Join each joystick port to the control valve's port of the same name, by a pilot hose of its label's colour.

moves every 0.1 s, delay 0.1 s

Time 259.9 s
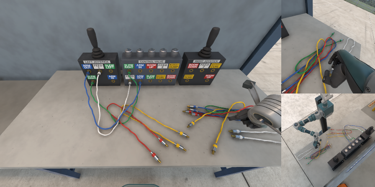C547 R607611315481594528597514518012t517528607i517566608m506543574r490540566l479539560e623558220 E500547

R485499499 B500485500
R485500499 B500486500
R484500499 B501485500
R484499499 B501485500
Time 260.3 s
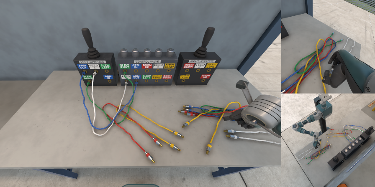C547 R601611315481594528597514518012t517528607i517566608m506543574r490540566l479539560e623557223 E500547

R483499500 B500484501
R483500499 B500484501
R483499498 B500483500
R483499499 B500483500
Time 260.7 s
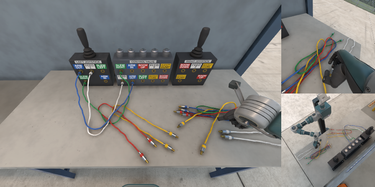C547 R594611315481594528597514518012t517528607i517566608m506543574r490540566l479539560e623556228 E500547

R483500499 B500483500
R482500499 B500483500
R482499499 B501483500
R482499499 B501483500
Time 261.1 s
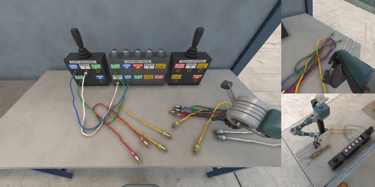C547 R587611315481594528597514518012t517528607i517566608m506543574r490540566l479539560e623555233 E500547

R482500499 B500483500
R482500499 B500482500
R481499498 B500482501
R481499498 B500482500
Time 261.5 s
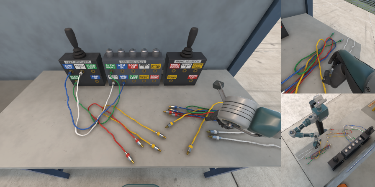C547 R580611315481594528597514518012t517528607i517566608m506543574r490540566l479539560e623554240 E500547

R481500499 B500482500
R481499499e496496518 B501481500
R481499499 B501481501
R482499499 B500482500
